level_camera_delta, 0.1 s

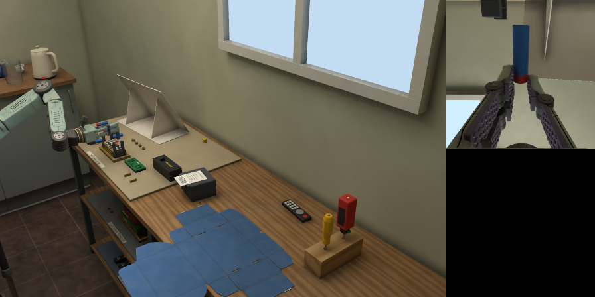R -526 810 1845, 82 0 58, -58 0 82, 17. Base. Camera 980, -1 45 89, 100 3 0

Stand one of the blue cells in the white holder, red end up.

R499505500500500500493 B500500500
